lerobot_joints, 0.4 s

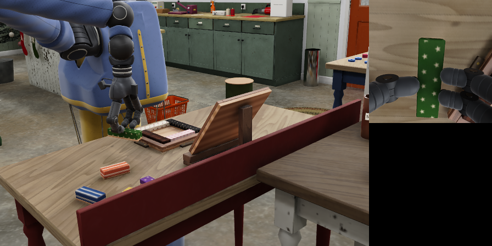R joints 128 48 -125 120 -76 19 36, 644 -311 84, -3 -3 -100, -51 86 -1, 24, tips 0 -25 159, 15 21 160, -15 21 160. Torso joints 566. Base. Camera 1803 -878 524, -78 54 -32, 58 81 -4
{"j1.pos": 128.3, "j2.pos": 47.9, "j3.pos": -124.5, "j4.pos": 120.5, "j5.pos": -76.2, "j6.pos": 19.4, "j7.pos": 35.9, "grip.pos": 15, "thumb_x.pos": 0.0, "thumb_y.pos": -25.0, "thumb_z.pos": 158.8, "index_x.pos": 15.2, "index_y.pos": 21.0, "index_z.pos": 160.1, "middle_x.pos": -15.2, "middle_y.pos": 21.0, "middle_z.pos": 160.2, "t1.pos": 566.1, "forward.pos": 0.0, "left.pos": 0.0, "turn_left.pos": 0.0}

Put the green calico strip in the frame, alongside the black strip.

{"j1.pos": 125.3, "j2.pos": 40.5, "j3.pos": -119.2, "j4.pos": 123.7, "j5.pos": -73.3, "j6.pos": 21.1, "j7.pos": 57.9, "grip.pos": 6, "thumb_x.pos": 0.0, "thumb_y.pos": -15.1, "thumb_z.pos": 153.7, "index_x.pos": 15.2, "index_y.pos": 13.0, "index_z.pos": 156.2, "middle_x.pos": -15.2, "middle_y.pos": 13.0, "middle_z.pos": 156.2, "t1.pos": 567.0, "forward.pos": 0.0, "left.pos": 0.0, "turn_left.pos": 0.0}
